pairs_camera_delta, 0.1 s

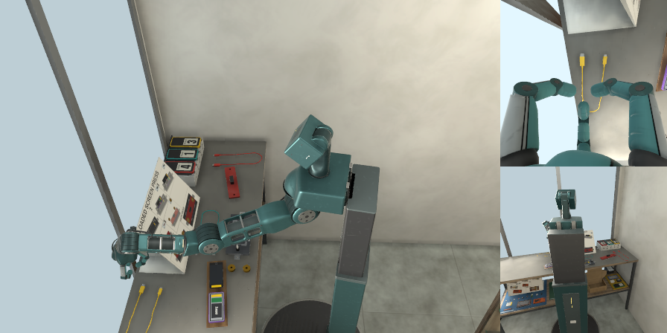R -437 380 1765, 5 69 73, 77 43 -46, 26, tips 0 -21 136, 18 11 136, -18 11 136. Base. Camera 1646, -5 -72 -69

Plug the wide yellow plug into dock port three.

position x=+1 y=+12 z=+11 grip=+1 thumb thumb_x=+0 thumb_y=+0 thumb_z=+0 index index_x=+0 index_y=+0 index_z=+0 middle middle_x=+0 middle_y=+0 middle_z=+0
